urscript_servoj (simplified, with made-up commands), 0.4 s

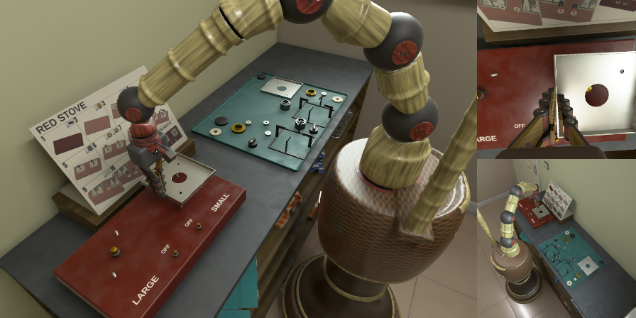R joints -23 28 24 75 0 53 38, 645 257 151, -1 0 -100, -27 -96 1, 2. Torso joints 257. Base. Camera 234 768 816, 24 -70 -67, -95 -31 -2
servoj([-0.3939, 0.4903, 0.4153, 1.3173, 0.0005, 0.9201, 0.6650])
rq_move(251)
set_torso([0.257])
set_base([0.000, 0.000, 0.0000])

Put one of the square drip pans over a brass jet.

servoj([-0.4054, 0.5195, 0.4280, 1.3053, -0.0006, 0.8792, 0.6521])
rq_move(255)
set_base([0.000, 0.000, 0.0001])
